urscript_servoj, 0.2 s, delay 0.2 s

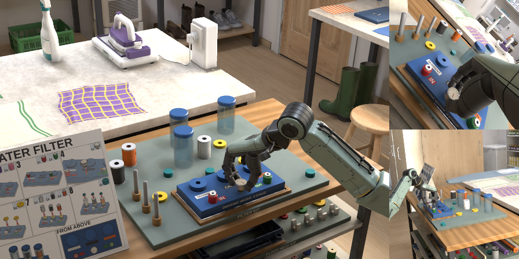R joints -41 -6 133 -15 -90 18, 420 242 84, 4 0 -100, 95 30 4, 24, tips 19 35 148, 30 79 150, 8 78 149, -13 51 67. Torso joints 689. Base. Camera -564 955 927, 75 -44 -49, -50 -87 0
servoj([-0.7072, -0.1087, 2.3242, -0.2600, -1.5776, 0.3128])
rq_move(201)
set_thumb([0.019, 0.035, 0.148])
set_index([0.030, 0.079, 0.150])
set_middle([0.008, 0.078, 0.149])
set_ring([-0.013, 0.051, 0.067])
set_torso([0.689])
set_base([0.000, 0.000, 0.0000])

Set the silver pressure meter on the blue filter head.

servoj([-0.7075, -0.1104, 2.3259, -0.2608, -1.5762, 0.3126])
rq_move(192)
set_thumb([0.019, 0.034, 0.148])
set_index([0.031, 0.082, 0.150])
set_middle([0.008, 0.080, 0.150])
set_base([0.000, 0.000, 0.0001])
